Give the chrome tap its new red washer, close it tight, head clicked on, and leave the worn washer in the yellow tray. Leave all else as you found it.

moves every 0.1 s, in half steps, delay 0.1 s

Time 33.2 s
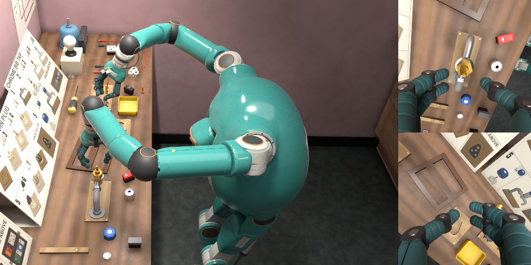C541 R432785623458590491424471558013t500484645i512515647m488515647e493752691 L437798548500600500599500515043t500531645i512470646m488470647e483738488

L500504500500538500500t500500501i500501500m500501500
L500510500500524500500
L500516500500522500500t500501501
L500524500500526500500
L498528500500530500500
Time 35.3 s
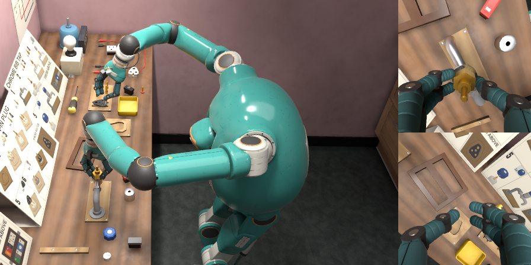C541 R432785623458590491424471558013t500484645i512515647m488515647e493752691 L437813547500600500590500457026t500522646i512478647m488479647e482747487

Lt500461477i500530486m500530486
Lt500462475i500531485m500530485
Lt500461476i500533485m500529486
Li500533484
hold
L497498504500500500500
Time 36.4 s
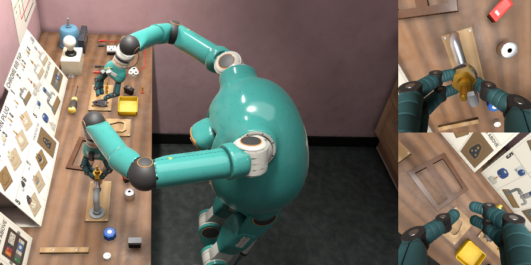C541 R432785623458590491424471558013t500484645i512515647m488515647e493752691 L437813547500600499598500483018t500519644i512480646m488486644e482747487

L497496505502428500500m500522489
L497496505502424500500
L495496505502420500500
L495496505502408500500
L493496505500400502500
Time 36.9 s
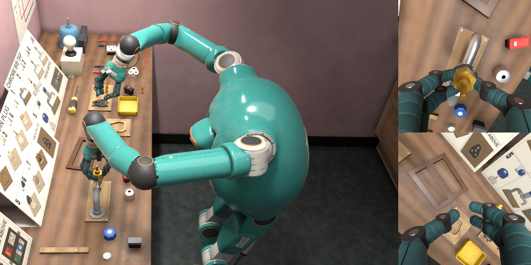C541 R432785623458590491424471558013t500484645i512515647m488515647e493752691 L438813547501600500585500552018t500519644i512480646m488486644e482746487

L493496505500396502500
L491496502502394502500
L490496500502394502500t500463477m500521490e500488502
L490496500502394500500
L490496498502394500500
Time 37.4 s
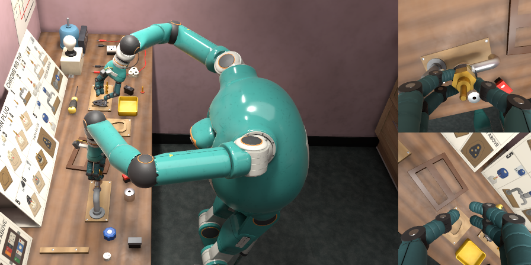C541 R432785623458590491424471558013t500484645i512515647m488515647e493752691 L438813548501600500507500600018t500519644i512480646m488486644e482745488

L491496496500392502500
L491496496500394502500
L491496494500394502500
L491496492500392502500
L494496491500394500500
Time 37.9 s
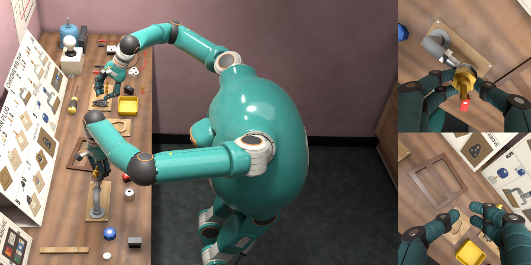C541 R432785623458590491424471558013t500484645i512515647m488515647e493752691 L438813549500600500421500562018t500519644i512480646m488486644e482744489

L496496491500394500500e502486498
L496496491500394502500
L498494489500394502500
L500494490500396500500
L502496490500394500500
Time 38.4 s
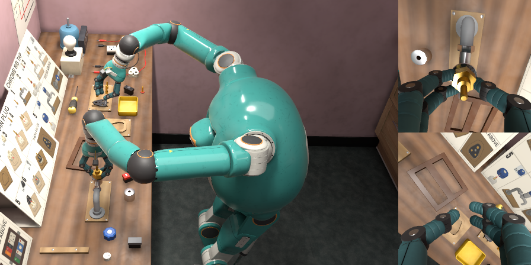C541 R431785623458590491424471558013t500484645i512515647m488515647e493752691 L437813549500600500404500471018t500519644i512480646m488486645e482742489

L504494493500394500500
L504494493500394500500
L505494495500396498500
L507494495500396498500
L507494497500396500500e502482500
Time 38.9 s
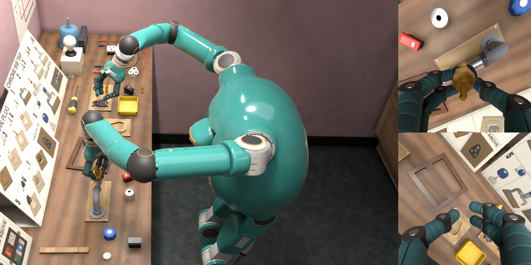C541 R431785623458590491424471558013t500484645i512515647m488515647e493752691 L436813548500600501470500405018t500518644i512480646m488486645e482741489

L506494499500406500500t500464478i500533483m500521491
L506494501500420500500
L506494501500452498500
L505494503500484498500
hold
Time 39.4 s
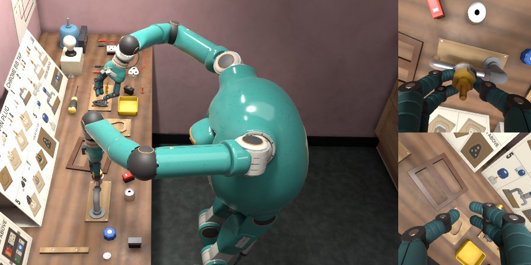C541 R432785623458590491424471558013t500484645i512515647m488515647e493752691 L437813547500600500526500404018t500518644i512480646m488486645e482738489

L505494503500500500500t500465479i500532484m500520491
hold
Lt500472486i500525489m500515494
Lt500490496i500509497m500505498
Lt500501500i500499500m500499500
L505492503t500502500i500498500m500498500
L505492503t500503500i500497500m500497500
Lt500503500i500497500m500497500
